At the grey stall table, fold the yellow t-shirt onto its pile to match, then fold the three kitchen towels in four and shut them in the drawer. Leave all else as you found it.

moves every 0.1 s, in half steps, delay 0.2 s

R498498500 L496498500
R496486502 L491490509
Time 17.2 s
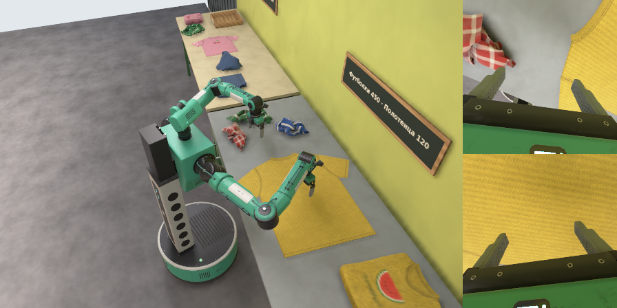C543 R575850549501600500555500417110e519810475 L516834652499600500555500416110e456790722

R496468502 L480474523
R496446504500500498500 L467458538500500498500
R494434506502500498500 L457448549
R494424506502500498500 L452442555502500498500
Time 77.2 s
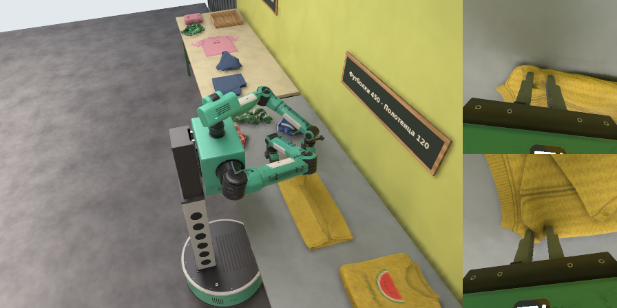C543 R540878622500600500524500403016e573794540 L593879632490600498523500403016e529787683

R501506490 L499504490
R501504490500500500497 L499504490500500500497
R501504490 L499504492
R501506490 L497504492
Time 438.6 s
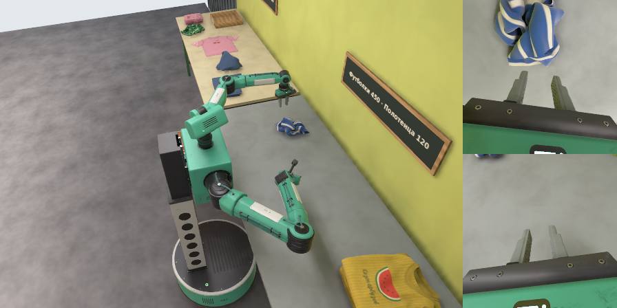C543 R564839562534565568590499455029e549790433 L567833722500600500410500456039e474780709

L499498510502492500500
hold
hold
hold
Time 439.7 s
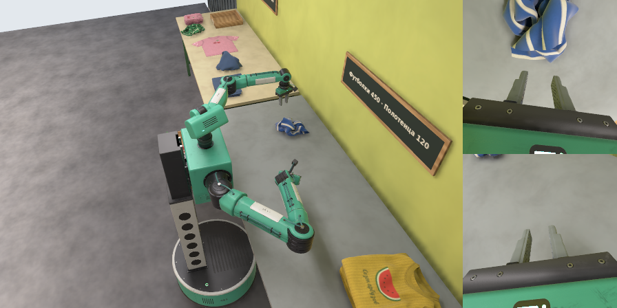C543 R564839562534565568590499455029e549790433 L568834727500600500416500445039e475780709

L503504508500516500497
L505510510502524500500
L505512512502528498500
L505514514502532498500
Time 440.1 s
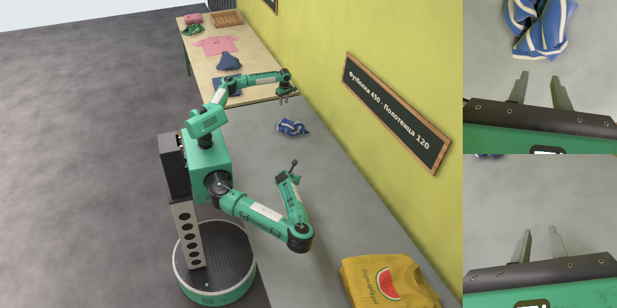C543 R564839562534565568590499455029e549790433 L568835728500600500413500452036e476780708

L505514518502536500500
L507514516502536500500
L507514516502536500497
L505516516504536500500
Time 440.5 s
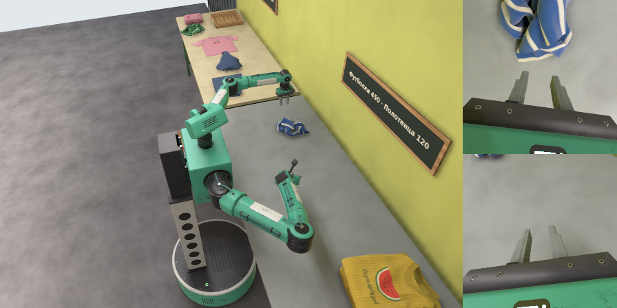C543 R564839562534565568590499455029e549790433 L570838731500600501404501474036e478782708

L505514516504536500500e518502493
L505514516502536500500
L507514516502536500497
L507516518502536500500
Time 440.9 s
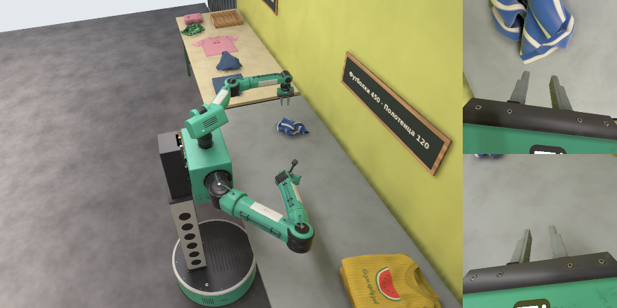C543 R564839562534565568590499455029e549790433 L571842735501600502400501500033e480784707

L507514516502536500500
L505514516502536500500
L505514516504536500500
L505514516504534500500
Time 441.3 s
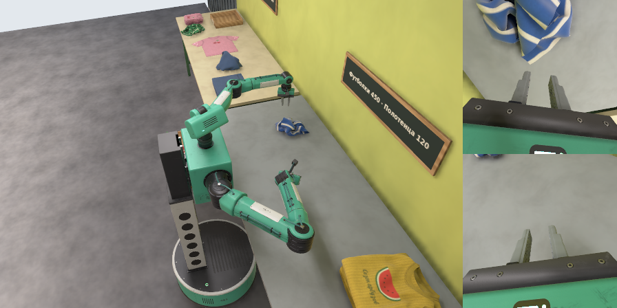C543 R564840562534565568590499455029e549790433 L573845739502600503403501526030e484785706

L507516516502536498497
L507522512502536498500
L507530510502536500500
L506538506502536500500e523518488
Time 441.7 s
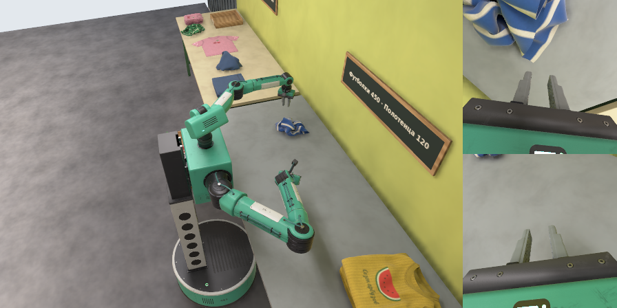C543 R564839562534565568590499455029e549790433 L575849742503600504413501550027e486788705

L506548502500536500500e525522488
L506550500500536500500e521526487
L506554500502532500500e521530487
L504560500502522500500e525536486
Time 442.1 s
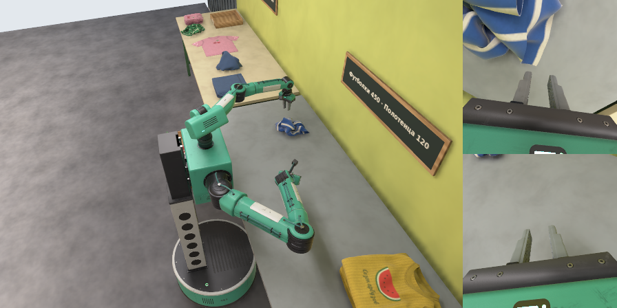C543 R564839562534565568590499455029e549790433 L577858744504600503429501570027e489792703

L502564498500512500500e525538484
L500558498500506498500e517530487
L500544496e517524491
L503524490e515518491
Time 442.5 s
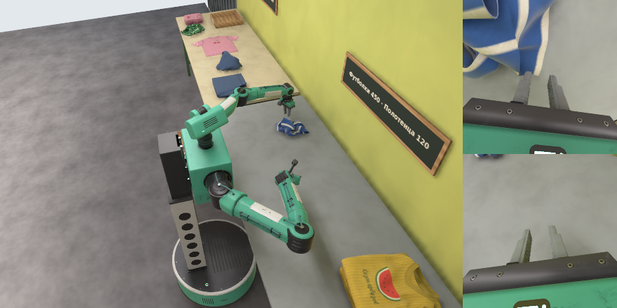C543 R564840562534565568590499455029e549790433 L578872744504600503440500580027e493798701

L509512481
L514504477
L514502477
L509500483
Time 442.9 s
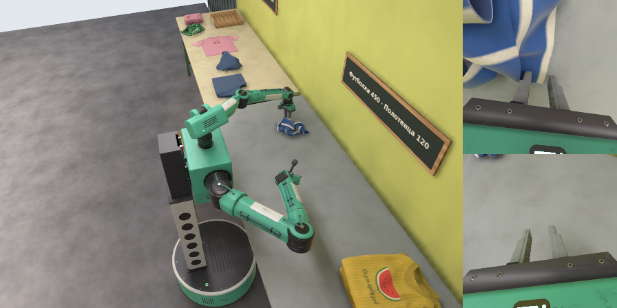C543 R564839562534564568590499455029e549790433 L579877742505600503440501580027e494801700

hold
hold
hold
L498496498
hold
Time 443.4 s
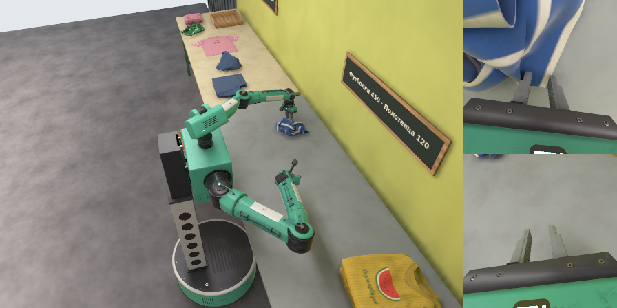C543 R564839562534565568590499455029e549790433 L581878739505600503440501580027e496802699

L502498496
L510500493500502502500
L512500493500504502500
hold
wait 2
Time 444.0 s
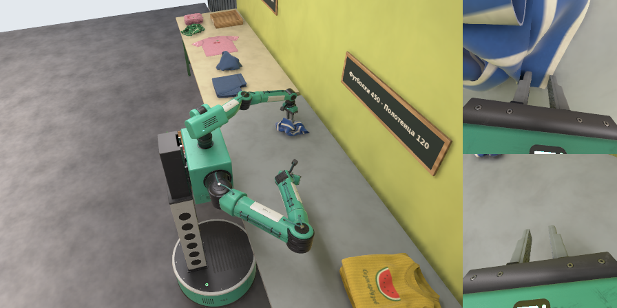C543 R564839562534565568590499455029e549790433 L583878739504600503441500581027e499803697

hold
hold
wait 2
L498500498
L498504498
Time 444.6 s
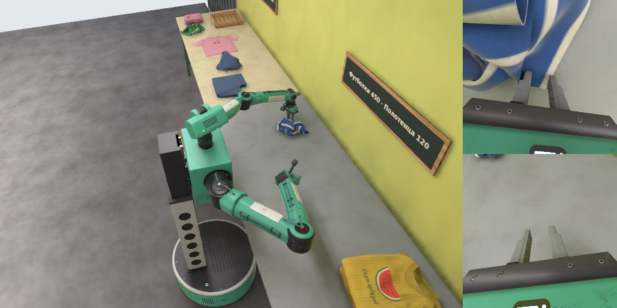C543 R564840562534565568590499455029e549790433 L583878739504600503442500581027e499803696

L500506496
L498504496
L498504498
L498504500
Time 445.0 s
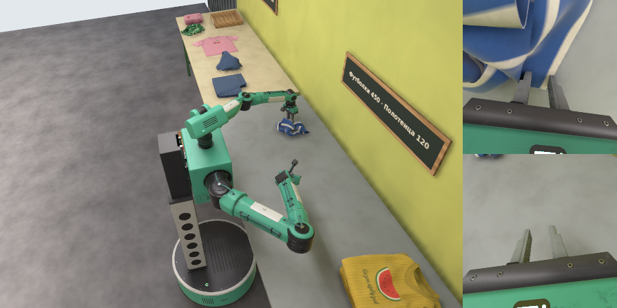C543 R564839562534565568590499455029e549790433 L583879739504600503442500581027e499803696

L498504498
L498506498
hold
L498504498500500500497
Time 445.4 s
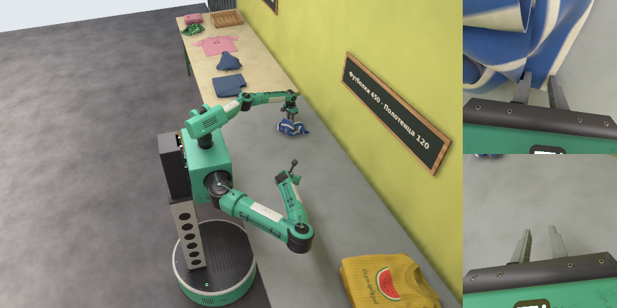C543 R564839562534564568590499455029e549790433 L583880739504600503442500581027e500804696

hold
L500504496500500500496
hold
L500504496500500500496
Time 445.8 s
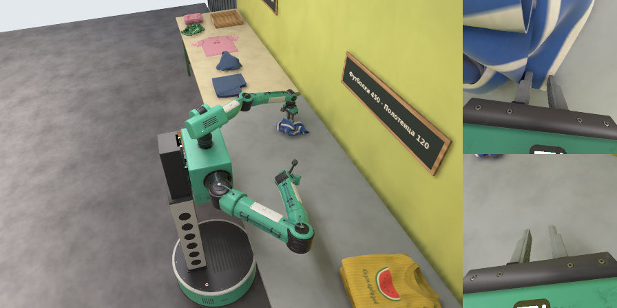C543 R564840562534564568590500455029e549790433 L583880739504600503442500581021e500804695

L500504496
L500504494500500500496
hold
L500504496500500498496
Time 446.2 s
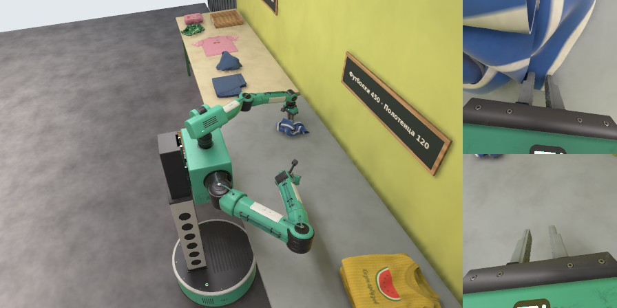C543 R564839562534564568590499455029e549790433 L584880738504600503442500581014e500804695

L500504496
L500504496500500500497
L500504494
L502506494500500500497
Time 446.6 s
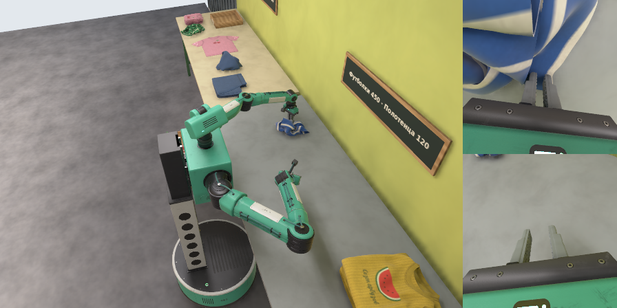C543 R564839562534564568590499455029e549790433 L584880738504600503442500581007e500804695

hold
L500504496
L500504494
hold
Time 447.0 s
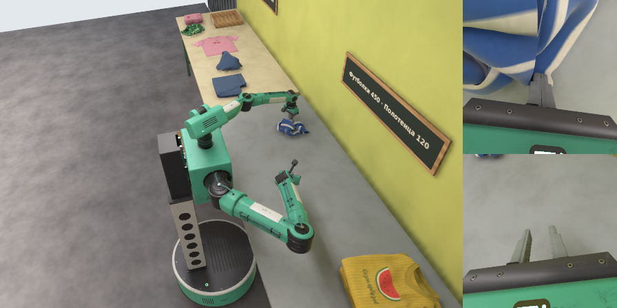C543 R564839562534564568590499455029e549790433 L584880738504600503441500581000e501804695

hold
L500504496
hold
hold
hold
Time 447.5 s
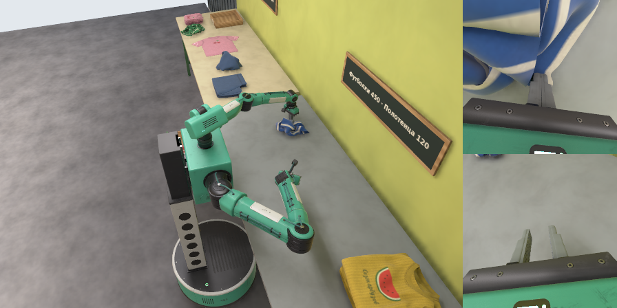C543 R564839562534564568590499455029e549790433 L584880737504600503441500581000e501804695

L496504498
L494502502
L489502509
L483502517
L481502521
L481500521
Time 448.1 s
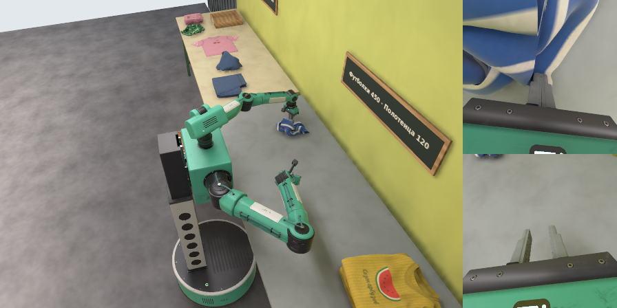C543 R564840562534564568590500455029e549790433 L584880738504600503442500581000e500804695

L481500519
L481502517
L483502515
L487500511
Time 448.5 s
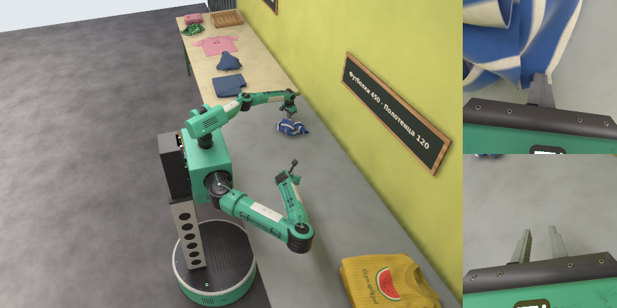C543 R564839562534564568590499455029e549790433 L581880742504600503441500581000e499804696

L490500507
L492500503
L494500500
hold
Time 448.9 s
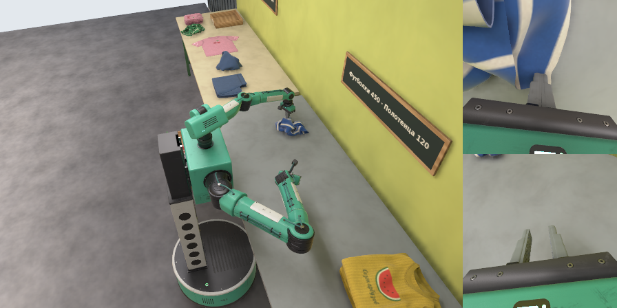C543 R564839562534564568590499455029e549790433 L579880745504600503442500581000e498805697

hold
hold
L496502498
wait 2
L498502498500500500514
L500502496
L500502494500500500507
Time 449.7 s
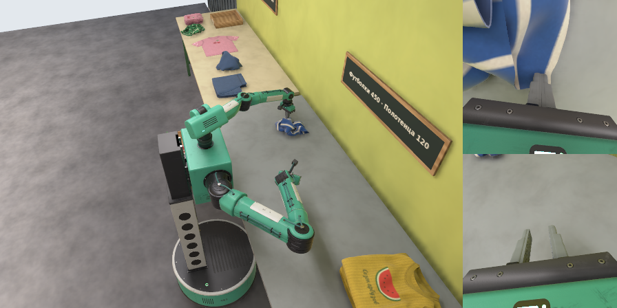C543 R564839562534564568590499455029e549790433 L579880745504600503442500581000e498805697

L501502492
L501502492500500500505
L503502490
L503502490500502500505
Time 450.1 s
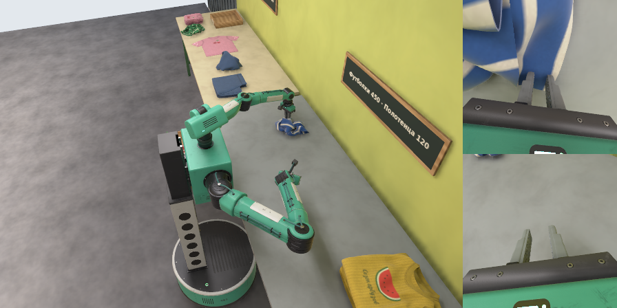C543 R564839562534564568590499455029e549790433 L579880744504600503441500581020e498805697

L503502490
L501502490500500500505
L501502490
L501502492500500500506
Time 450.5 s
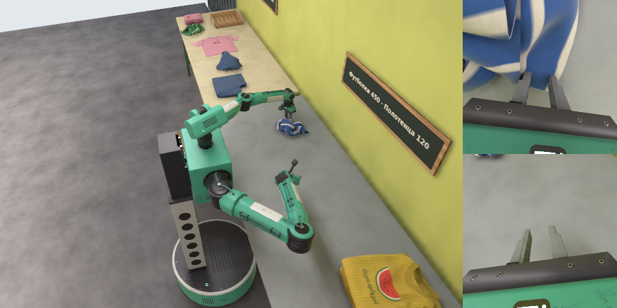C543 R564839562534564568590499455029e549790433 L580880743504600503442500581029e499805696

L503502490
L503502490500500500505
L503502490
hold
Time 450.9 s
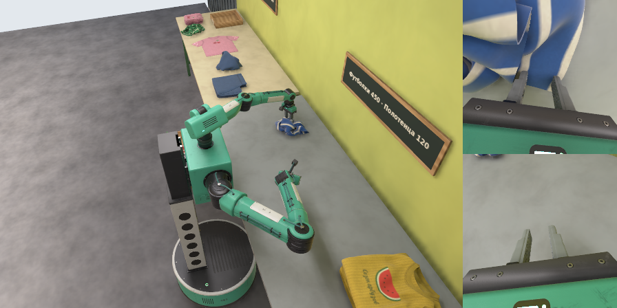C543 R564839562534564568590499455029e549790433 L581880742504600503442500581040e499805696

L500502494
hold
hold
hold
hold
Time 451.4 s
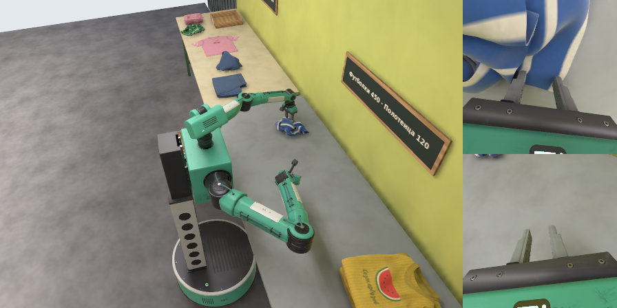C543 R564839562534564568590499455029e549790433 L582880741504600503442500581045e499805696

L498504496
L498506496
hold
L498506496500500500496
hold
L500506496500500500496
L500506494
L500506494500500500495
hold
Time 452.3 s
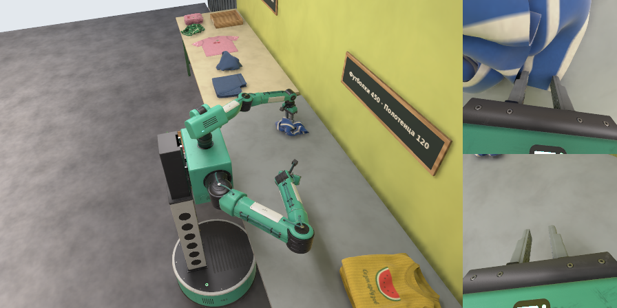C543 R564839562534564568590499455029e549790433 L582880741504600503442500581037e500805696

L498506496500500500495
hold
L500506494500500498495
hold
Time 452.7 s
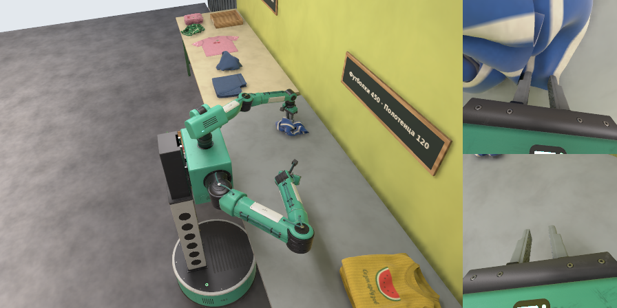C543 R564839562534564568590499455029e549790433 L582880740504600503441500581028e500805696

L500506494500502500495
hold
L500506494498500500495
hold
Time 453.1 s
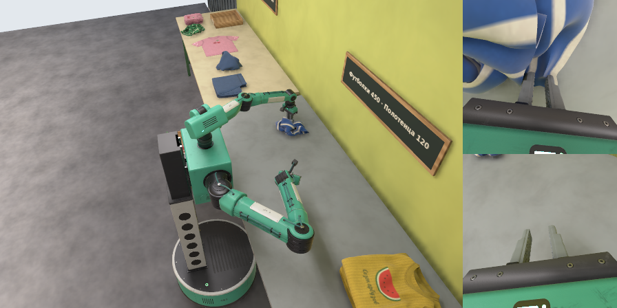C543 R564839562534564568590499455029e549790433 L583880740504600503442500581018e499805696

L500506496500500500496
hold
L500506494500500500497
hold
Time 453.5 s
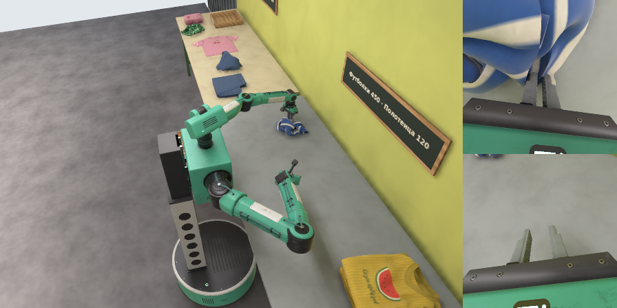C543 R564839562534564568590499455029e549790433 L583880739504600503442500581010e500805695

L500508494500500498495
hold
L498506496
hold
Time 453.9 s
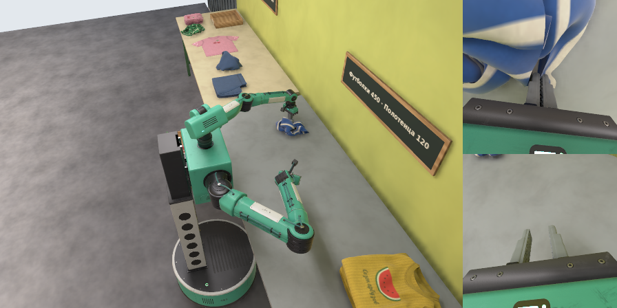C543 R564839562534564568590499455029e549790433 L583880739504600503442500581002e500805696

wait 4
R498496500 L498504496
R498488500 L498496496
R500476500e500478500 L498482496e509486491
R498462498e500464502 L498464496e511468491
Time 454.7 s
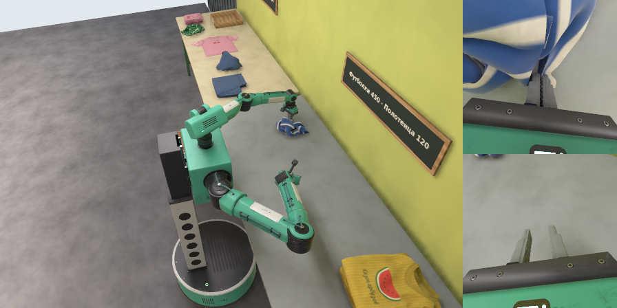C543 R564839562534564568590499455029e549790433 L583880739504600503442500581002e499805696

R498450498e502452502 L498448496500500500500e511454491
R496444496e500450502 L496442496e508454493
R498446498e500450502 L498442498e508454493
R498452498e502454502 L498450498e510458493
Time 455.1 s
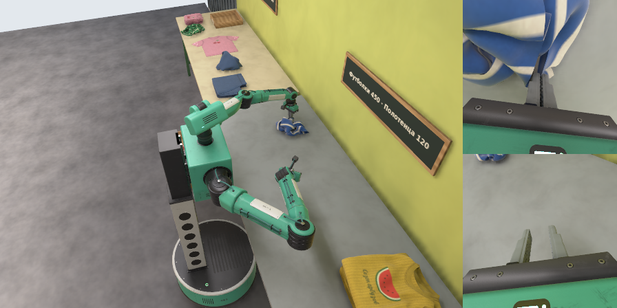C543 R564832562534565568590499455029e549783433 L583874739504600503442500581002e499798696

R498456500e502456502 L498456498e509460491
R500456498e502456502 L498454496e510460493
R498454498e502456502 L498452496e510460493
R498454498e502456502 L496452498e510460493
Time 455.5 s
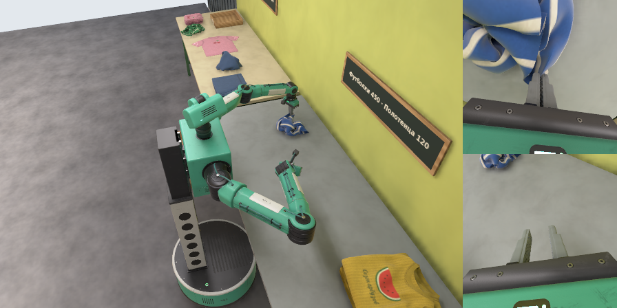C543 R564822562534565568590499455029e548773433 L583864739504600503442500581002e499789696

R498456498e502458502 L496454498e510460493
R498456498e502458502 L496454498e510460493
R498454498e502456502 L498452496e509460491
R498452498e502454502 L498450496e509458491
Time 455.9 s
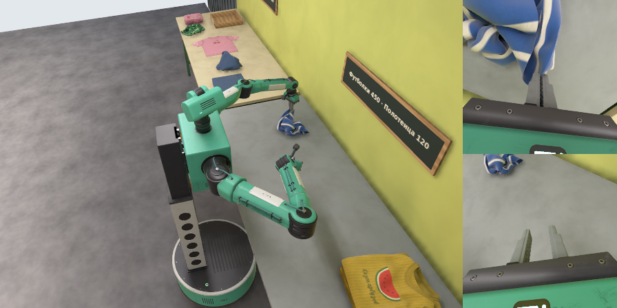C543 R564813562534565568590499455029e548764433 L583854739504600503442500581002e499779696

R498454498e502454502 L496452498e511458491
R498454498e502454502 L496452498e511456491
R498458498e502456504 L498456496e511458491
R498466498e502464504 L498464496e513466489
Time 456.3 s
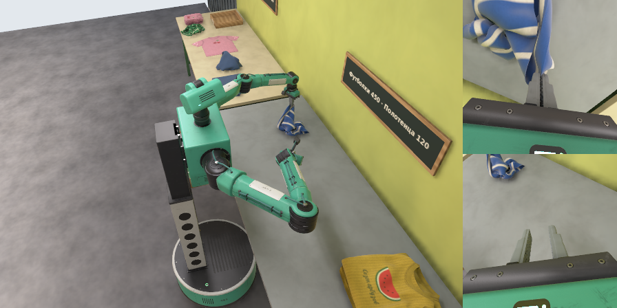C543 R564803562534564568590499455029e548755433 L583845739504600503442500581002e499770696

R498480498e502478504 L498478496e515482491
hold
hold
hold
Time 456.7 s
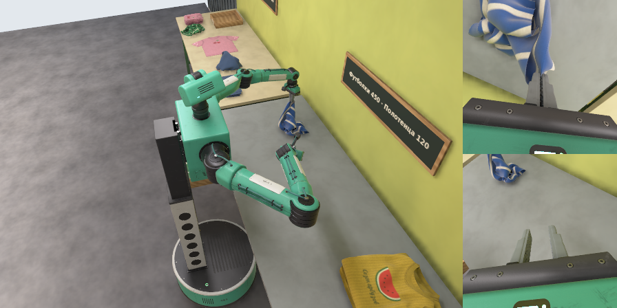C543 R564796562534564568590499455029e549747433 L583838739504600503442500581002e499762696

hold
hold
L496496498
hold
hold
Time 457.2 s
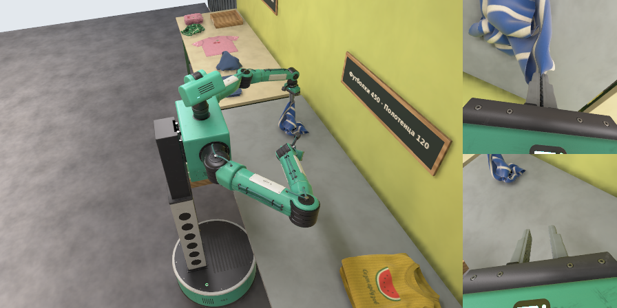C543 R564796562534565568590499455029e549747433 L583838739504600503442500581002e499762696

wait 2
R496500494502500500500 L498488474500498500500
R493502490504500498500 L499480450500496500500
R489502487506498498500 L499470430500494500500
R489502485508498495500 L499466420498492500500
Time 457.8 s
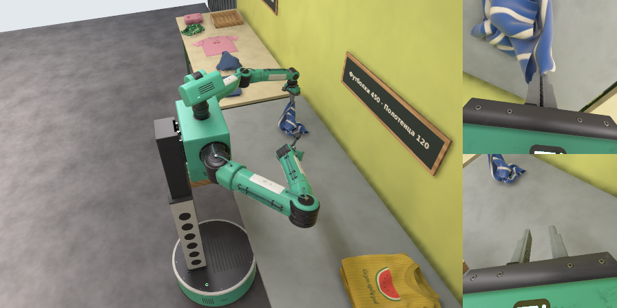C543 R564797562534564569590500455029e548747432 L584837736504600503441500581002e498761697

R489504485510498495500 L500466408498490500500
R489506483510500495500 L501464402498490500500e493476509
R489506483510500497500 L503462400498490502500e498472500
R489504483510498497500 L501458400498488502500e504476500
